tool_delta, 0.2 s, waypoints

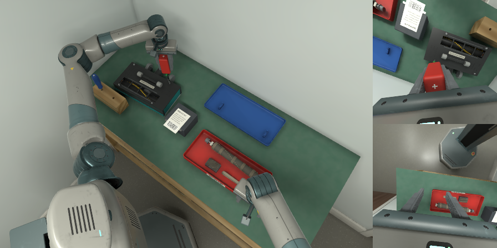R 147 1035 186, 0 100 0, -79 0 62, 72. L -172 1093 843, 0 100 0, -99 0 11, 42. Base. Camera 1297, -6 89 44, 100 7 0

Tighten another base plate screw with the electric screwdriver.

R500500500 L500501505500500500490 B500500500
